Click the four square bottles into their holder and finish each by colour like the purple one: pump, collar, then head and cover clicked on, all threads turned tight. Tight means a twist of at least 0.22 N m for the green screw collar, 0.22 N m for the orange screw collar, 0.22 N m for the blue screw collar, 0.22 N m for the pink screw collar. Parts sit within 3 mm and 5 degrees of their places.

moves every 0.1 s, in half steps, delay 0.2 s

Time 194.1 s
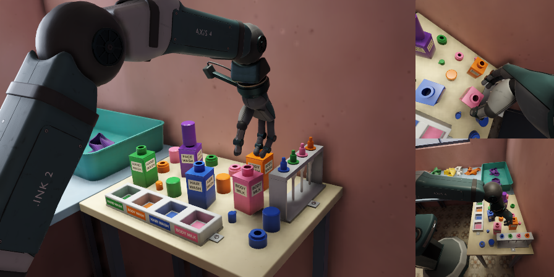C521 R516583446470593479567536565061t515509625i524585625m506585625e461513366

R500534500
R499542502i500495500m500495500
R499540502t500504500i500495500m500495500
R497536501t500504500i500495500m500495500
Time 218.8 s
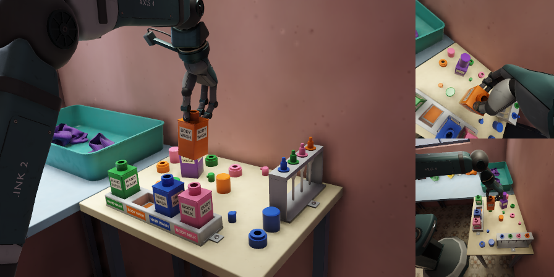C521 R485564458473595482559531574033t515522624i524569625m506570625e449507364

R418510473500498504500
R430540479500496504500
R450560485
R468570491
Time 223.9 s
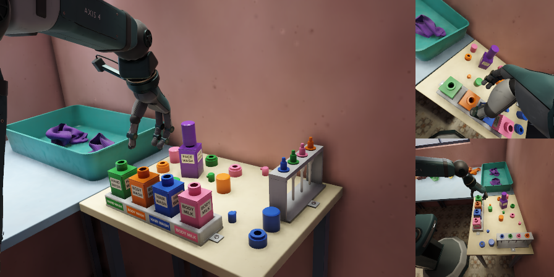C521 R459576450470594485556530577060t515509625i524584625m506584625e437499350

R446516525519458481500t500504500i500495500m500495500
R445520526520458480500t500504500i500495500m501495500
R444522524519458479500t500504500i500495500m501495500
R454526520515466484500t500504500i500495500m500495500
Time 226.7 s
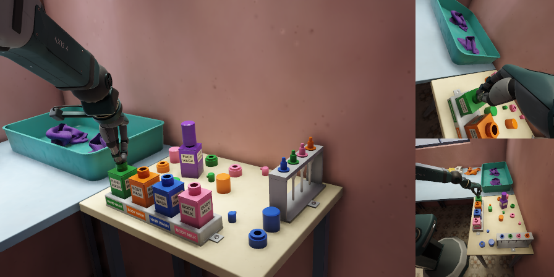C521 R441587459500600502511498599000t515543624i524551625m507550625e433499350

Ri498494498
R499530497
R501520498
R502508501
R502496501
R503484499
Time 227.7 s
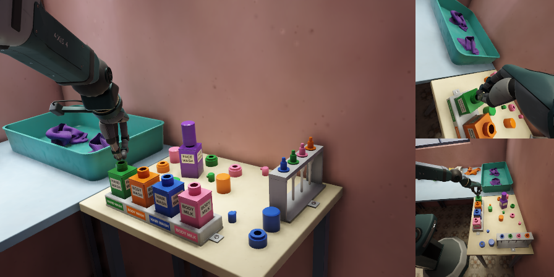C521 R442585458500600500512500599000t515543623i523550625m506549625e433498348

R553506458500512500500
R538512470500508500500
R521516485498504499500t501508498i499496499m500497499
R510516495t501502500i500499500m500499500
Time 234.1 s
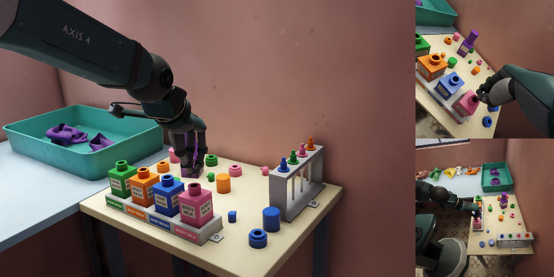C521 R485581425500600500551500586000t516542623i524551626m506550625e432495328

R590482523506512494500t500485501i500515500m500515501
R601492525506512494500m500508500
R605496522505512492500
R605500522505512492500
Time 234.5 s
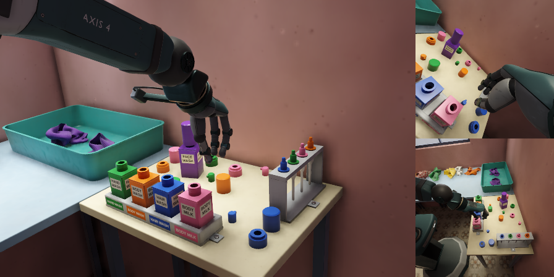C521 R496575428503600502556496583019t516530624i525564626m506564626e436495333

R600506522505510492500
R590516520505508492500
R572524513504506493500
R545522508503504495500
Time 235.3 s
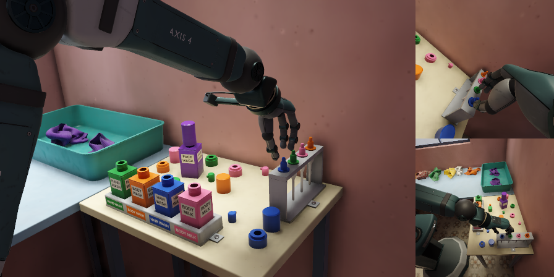C521 R531579436512599508565487575030t516524624i524569626m506569625e452501348

R500500500
hold
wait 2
R500514500t499506500i500494500m500495500
R500528500
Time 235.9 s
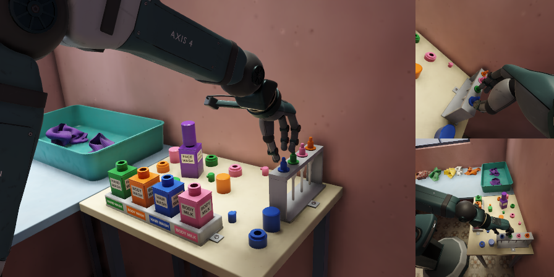C521 R532580436512599508565486575030t516524624i524569626m506569625e452501348

R500532500t500506500i500494500m500495500
R500528500t500505500i500494500m500495500
R500516500t500504500i500494500m500495500
Rt500504500i500493500m500494500
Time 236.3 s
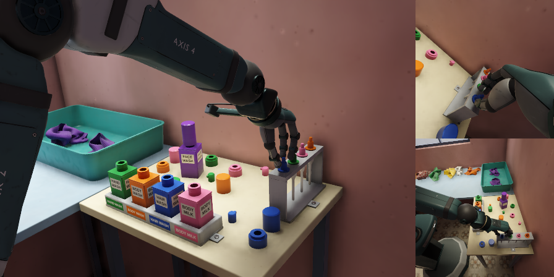C521 R532585436512599508565486575020t515529624i524564626m506565626e453502349

Rt500505500i500493500m500494500
Rt500505500i500493500m500494500
Rt500503499i499498499m500498499
Rt501509497i498497498m500496497
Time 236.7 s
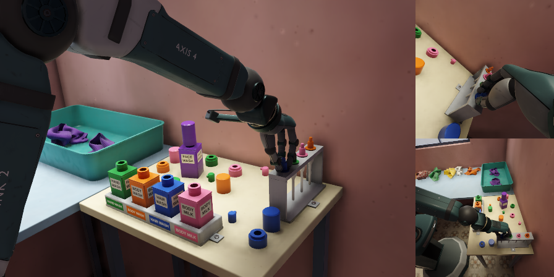C521 R532587436512599508565486575008t515534625i524556626m506559626e454502350

Rt501515495i498495497m500493496
R500496500t501510496i499497498m500495497
R500470500
R500440500t500509497m499494497
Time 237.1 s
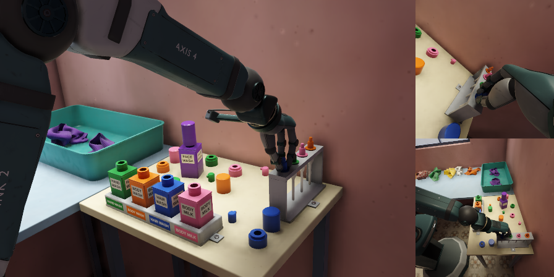C521 R532587436512599508565486575005t516535624i523553625m506558626e454502350

R498422499
R500416500
R500412500
R497414498
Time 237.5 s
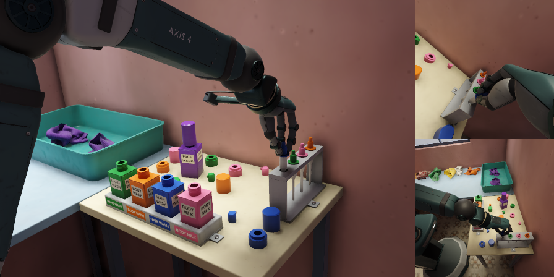C521 R531576436512599508565486575005t516536624i523553625m506558625e451501347

R477422499499498502500
R452434500499494502500
R426458500499490502500
R407482500499486502500
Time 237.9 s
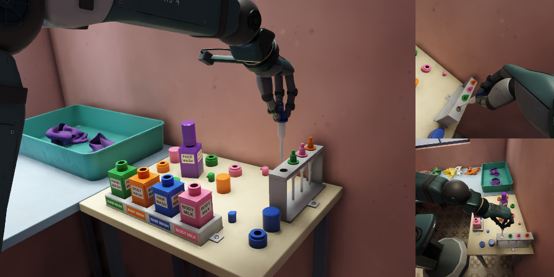C521 R531560436512599508565486575005t516536624i523553625m506558625e448499344

R396500502498484503500t499509497
R394508503496482502500t499511496m500493497
R392512502496482502500t499512496i499496499m500492497
R389512502498480503500t500513495m500492496
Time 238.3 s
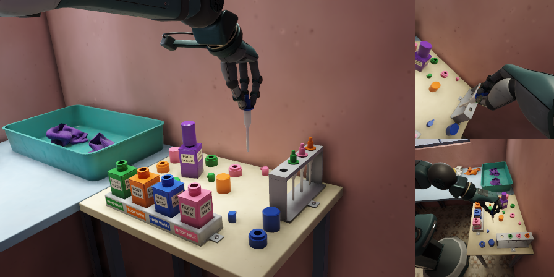C521 R514552436510599508558487580005t516536624i523553625m506558625e439496336

R391512503498480503500i499495498m500491496
R395514504495480504500
R405518503495482504500
R420518503498484503500
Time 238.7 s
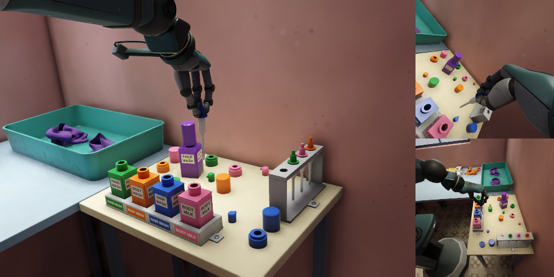C521 R491554436508599507546490588004t515537624i523553625m506558625e432495328

R446516503499490502500
R470514502499494502500
R486510503t499511496i500498499
Rt499509498i500499500m499493497
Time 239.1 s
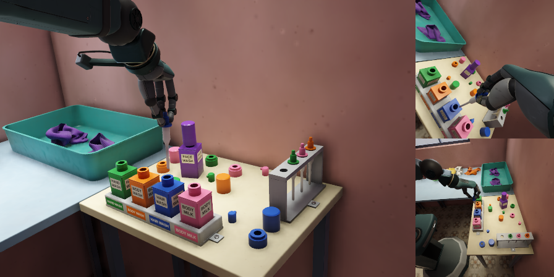C521 R473558436506600506535492593004t515536623i523553625m507558625e429495323

hold
hold
Rt499509497
hold
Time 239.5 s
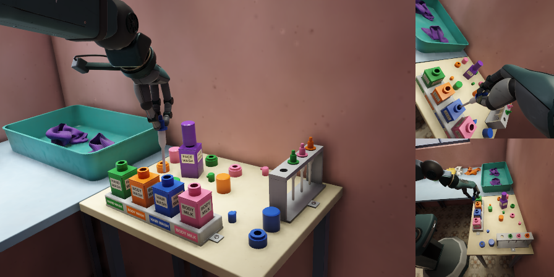C521 R470560436505600506533493594004t515536624i524553625m506558625e429495323

hold
R498522499504498498500
R499546497506496494500
R499562497
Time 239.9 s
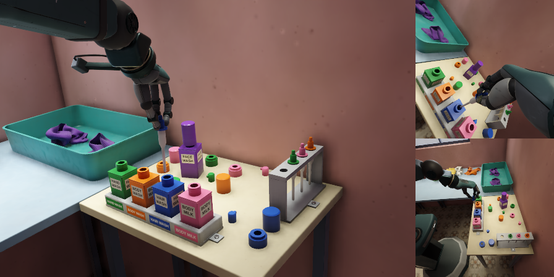C521 R470560436505600506533493594004t515536624i524553625m506558625e429495323

R500572500
R500570500
R500560500
R500544500
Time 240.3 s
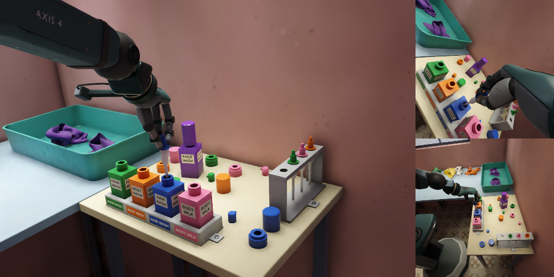C521 R470572436507599508532490594004t515536624i524553625m506558625e430495325

R500534500
R500530500
R500528500
R500518500
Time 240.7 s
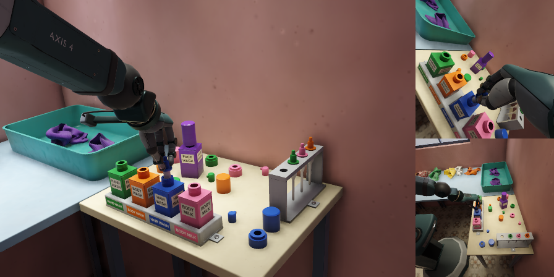C521 R470583436507599508532490594004t515536624i524553625m506558625e432495329

hold
Rt499510496m500492496
Rt499509497
Rt499507498m500494498
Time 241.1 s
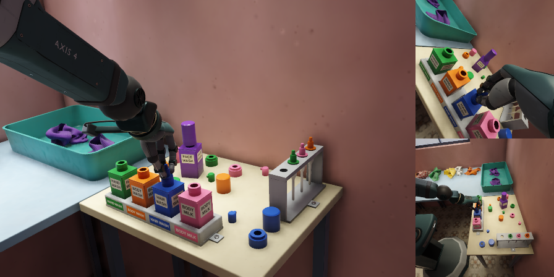C521 R470587436507599508532490594004t515536624i524553625m506558625e432495331

Rt500502500i500499500m500498500
Rt500499500i500501500m500501500
Rt500497500i500504500m500503500
Rt500495500i500506500m500505500
Rt500488500i501517500m500512500
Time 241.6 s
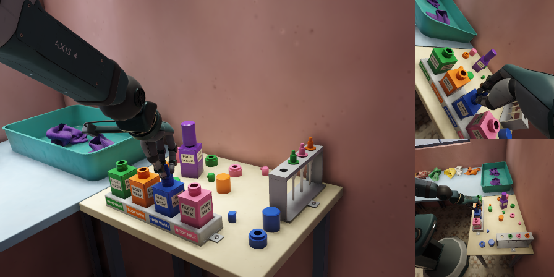C521 R470587436507599508532490594005t515536624i524553625m506559626e432495331

Rt500486500i500513500m500509500
Rt500493500m500505500
Rt500499500
hold
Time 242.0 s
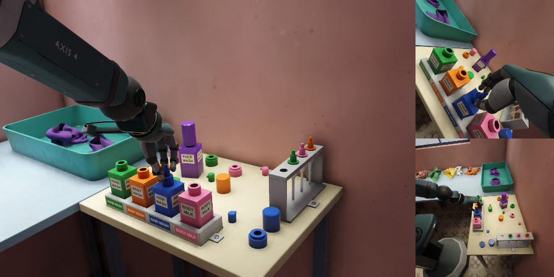C521 R470587436507599508532490594024t515527624i524565625m506567625e432495331

R500494500
R503470499t500501500
R507442500500502500500
R522426502500504500500
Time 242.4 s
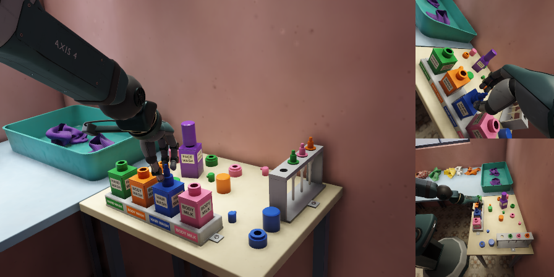C521 R470586436507599508532490594031t515524624i524569625m506570625e432495331

R539424506500508500500
R564440508500514500500
R586462510501516498500
R601488513503518499500
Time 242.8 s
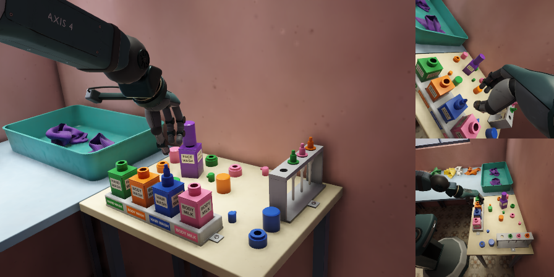C521 R476570437508599508536490593030t515524624i524569625m506570625e431495327

R607506512503520499500
R609514511503518499500
R609516511501518498500
R609516511501516498500
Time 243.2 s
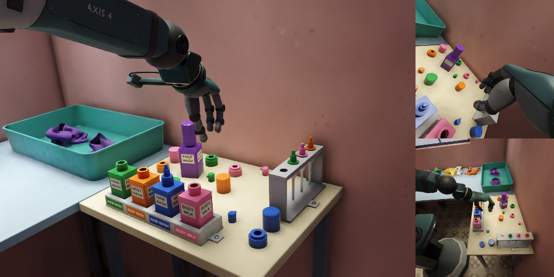C521 R494568439508599508547489587030t515524624i524569625m506570625e436496335

R609518511502516497500
R606520509504514498500
R601524510502514497500
R587530509501510498500
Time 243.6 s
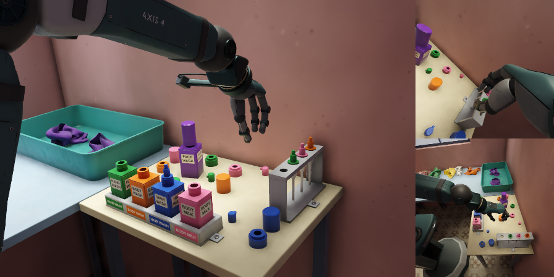C521 R520572443510599508559488580030t515524624i524569625m506570625e446499346

R569536507501508498500
R541530503
R519520500501502498500
R506512499
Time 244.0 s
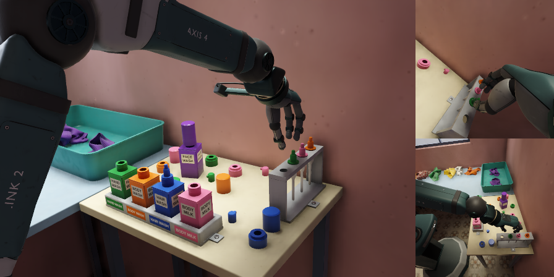C521 R537578445511599507564487575030t515524624i524569625m506570625e457505354

hold
R501502498
hold
hold
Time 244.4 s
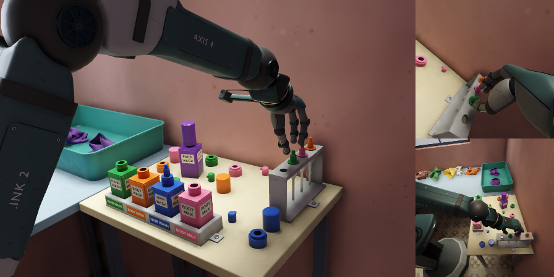C521 R538580445512599508565486575030t515524624i524569625m506570625e459506355

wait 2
R500514500t500504500i500496500m501495500
R500528500
R500532500t500504500i500496500m500494499
R498526499t500504500i500496500m500494499
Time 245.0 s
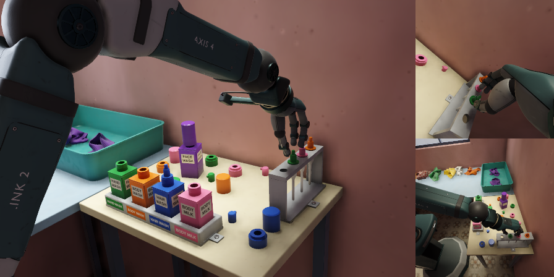C521 R538583445512599508565486575026t515526624i524568625m506567626e459506355

R498516499i500496500m500495500
R500506500t500503500i500496500m500496500
Rt500503500i500496500m500496500
Rt500504500i500496500m500495500
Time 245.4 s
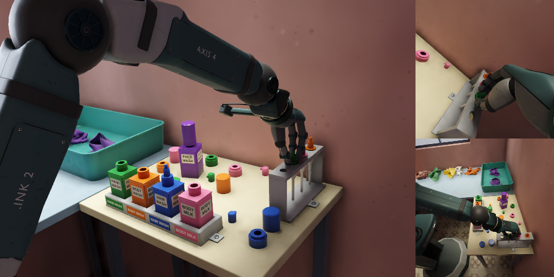C521 R538587445512599508565486575016t515530624i524563625m507561625e460507356

Rt500504500i500496500m500495500
Rt500504500i500495500m500501500
Rt499499500i500495500
Ri500495500
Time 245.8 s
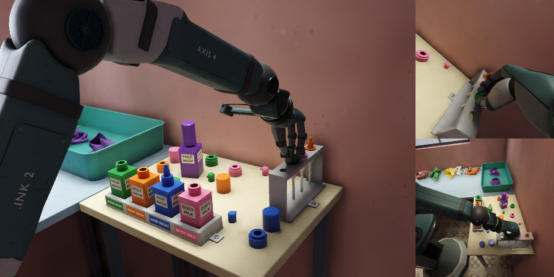C521 R538587445512599508565486575010t516533624i524558625m507557626e460507356

Ri500495500
R500494500t500507499i499498499m500497499
R500470500t501511497i498498498m499495498
R500442500t501509498
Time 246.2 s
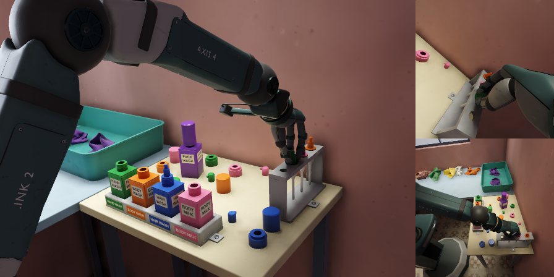C521 R538587445512599508565486575008t515532624i524553626m507559625e460507356

R500422500t501508497i499497498
R500412500t501509498i499495499m500494498
R500410500t501510497i499495498
R496412500
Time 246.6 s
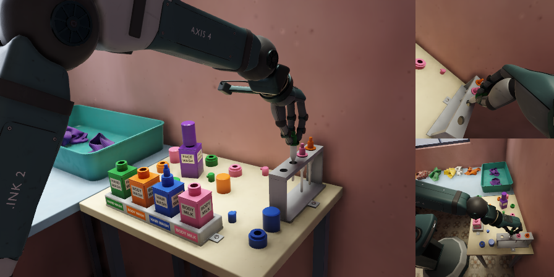C521 R538574445512599508565486575005t515536624i523554625m506558625e458505354

R476422504500498500500t500510497
R451434506500494500500
R424456511499488502500
R408480514499486502500
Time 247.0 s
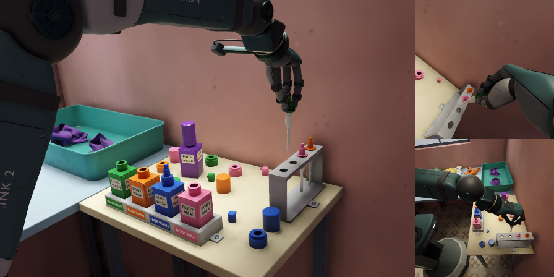C521 R535556445512599508563486576005t515536624i523553625m506558625e455503351

R396498516499484502500
R391504518499482502500t500511497m500493497
R391506518496480502500t500513495i499495498m500492496
R390508519496480502500t500514495i499494498
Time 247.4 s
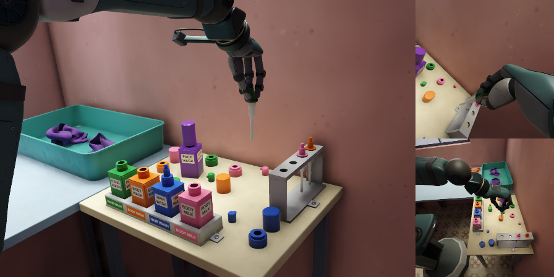C521 R514552448510599509555487583005t515536624i523553624m506558625e446499346

R390508519498480503500
R388506518499480502500i499495498
R388506518499480502500
R390508519498478503500
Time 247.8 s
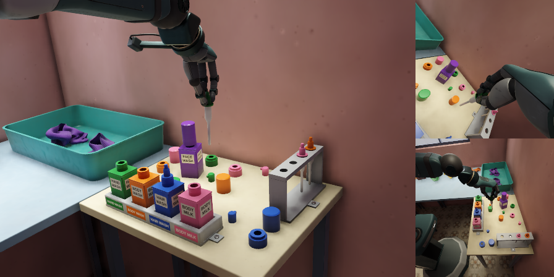C521 R491553452508599508542489590004t515536624i524553625m507558625e439497342

R390506519496478502500
R388508518498478503500
R388508518499478502500
R391508518499478502500
